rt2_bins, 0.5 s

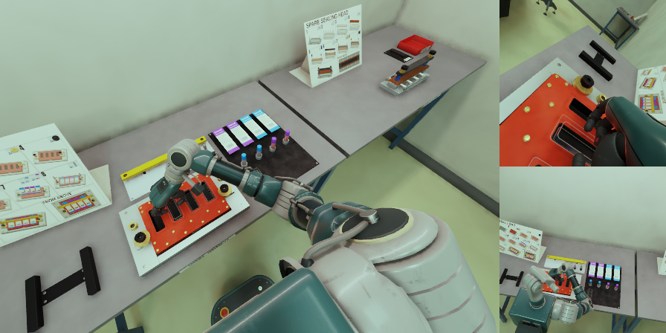R 455 59 923, -1 2 -100, -11 99 2, 19, tips 17 23 107, 17 70 108, 6 44 65, -10 42 58, -22 42 52. Base. Head -30 56. Camera 115 -38 1541, 48 -28 -83, -50 -87 0

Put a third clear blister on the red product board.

0 128 128 119 128 128 128 198 128 125 129 128 133 129 128 128 128 128 128 127 128 128 128 128 128 128 128 128
